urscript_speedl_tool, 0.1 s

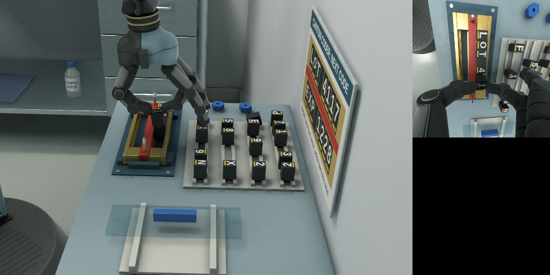R -88 491 907, 10 99 0, 99 -10 -2, 16, tips 0 -21 158, 30 95 176, 0 18 160, -30 94 176. Base. Camera 572, 1 52 85, 100 -2 0

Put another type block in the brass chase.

speedl(in_tool([-0.004, -0.006, 0.018, 0.00, 0.00, 0.00]), a=5)
rq_move(252)
set_thumb([0.000, 0.000, 0.000])
set_index([0.000, 0.000, 0.000])
set_middle([0.000, 0.000, 0.000])
set_ring([0.000, 0.000, 0.000])
set_base([0.000, 0.000, 0.00])
